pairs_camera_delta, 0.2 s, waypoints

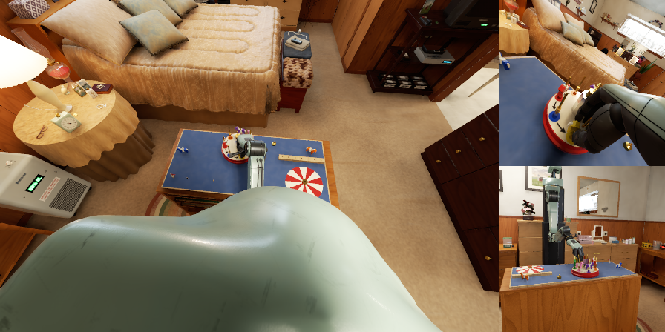R -45 -77 918, -15 43 89, -15 -90 41, 20, tips 19 37 149, 30 75 150, 8 77 150, -14 52 68. Base. Head 21 62. Camera 1636, 0 -48 -88

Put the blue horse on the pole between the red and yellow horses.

grip=+6 thumb thumb_x=+0 thumb_y=-3 thumb_z=+0 index index_x=+0 index_y=+2 index_z=+0 middle middle_x=+0 middle_y=+2 middle_z=+0 ring ring_x=+0 ring_y=-1 ring_z=+6 | base forward=+0 left=+0 turn_left=+0.0 | head pan=-0.1 tilt=+0.0
